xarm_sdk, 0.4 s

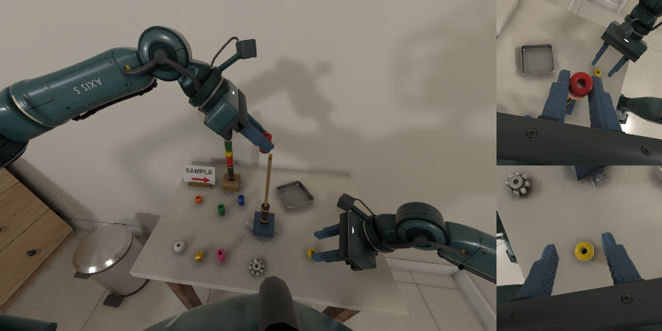R 354 -137 62, 16 57 -81, 97 -26 1, 50. L 423 14 312, 12 -69 -71, -98 -18 0, 22. Base. Camera 114 10 509, 76 9 -65, 12 -99 0
right.set_servo_cartesian([354.4, -136.9, 62.3, 179.4, -36.3, 75.3])
right.set_gripper_position(386)
left.set_servo_cartesian([422.6, 13.9, 311.8, -179.9, -44.5, -79.9])
left.set_gripper_position(171)
base.move(0.0, 0.0, 0.0)

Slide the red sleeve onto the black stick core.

right.set_servo_cartesian([354.2, -136.7, 62.4, 179.4, -36.4, 75.3])
left.set_servo_cartesian([425.7, 1.8, 301.0, -179.7, -44.7, -79.9])
left.set_gripper_position(0)
base.move(0.1, 0.1, 0.0)
